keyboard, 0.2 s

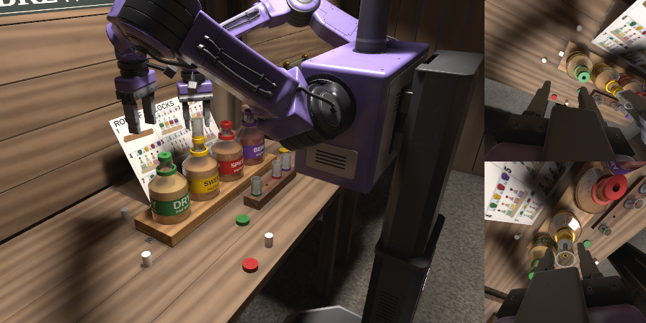R -138 393 995, 0 100 0, 97 0 26, 47. L -247 325 824, 0 100 0, 35 0 94, 56. Base. Camera 671, -1 46 89, 100 1 0

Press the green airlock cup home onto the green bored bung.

R> r8
